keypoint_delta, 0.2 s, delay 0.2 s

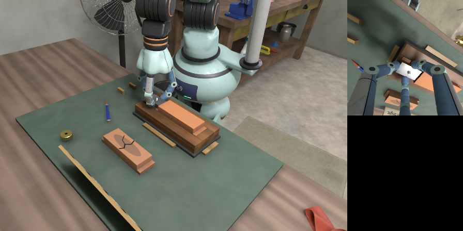R -24 406 605, 1 100 -3, 73 -3 -69, 30, tips 0 -21 145, 20 12 146, -21 12 146. Base. Camera 468, 5 61 79, 100 -7 0

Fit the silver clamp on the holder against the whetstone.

R500493500487501512513500488t500485501i513507500m488507500
